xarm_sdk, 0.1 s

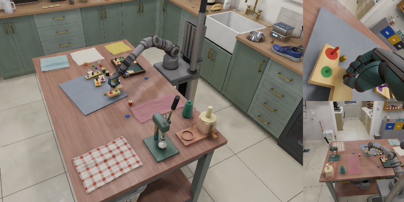R 653 165 73, 0 0 -100, 92 -39 0, 7, tips 13 30 104, 20 50 105, 6 50 104. Base. Camera 1108 1440 1084, -39 -65 -65, -87 49 4
arm.set_servo_cartesian([652.5, 165.4, 72.5, 179.9, 0.0, 67.3])
arm.set_gripper_position(75)
arm.move_thumb(13.3, 30.3, 103.8)
arm.move_index(19.6, 50.4, 104.6)
arm.move_middle(5.6, 49.7, 104.4)
base.move(0.0, 0.0, 0.0)

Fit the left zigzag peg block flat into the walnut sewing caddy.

arm.set_servo_cartesian([651.7, 165.5, 87.6, 179.9, 0.0, 67.3])
arm.set_gripper_position(0)
arm.move_thumb(14.3, 43.3, 98.8)
arm.move_index(19.0, 43.8, 102.9)
arm.move_middle(5.1, 44.2, 102.5)
